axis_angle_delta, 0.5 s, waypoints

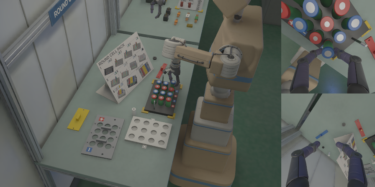R 533 -358 333, 24 0 -97, -68 72 -17, 44, tips 0 -30 146, 0 30 147. L 304 30 86, 0 0 -100, 71 -70 0, 26, tips 0 22 146, 0 -21 146. Base. Camera 147 1421 1369, 18 -68 -71, -96 -26 0

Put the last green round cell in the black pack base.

right position: 0.0 0.0 0.0; thumb: 0.0 0.0 0.0; index: 0.0 0.0 0.0
left position: 0.1 -0.1 -2.0; rotation: -0.98 -0.20 0.07 0.1; gripper: 1.1; thumb: 0.0 -1.5 -0.6; index: 0.0 2.3 -0.9
base: 0.0 0.0 0.0
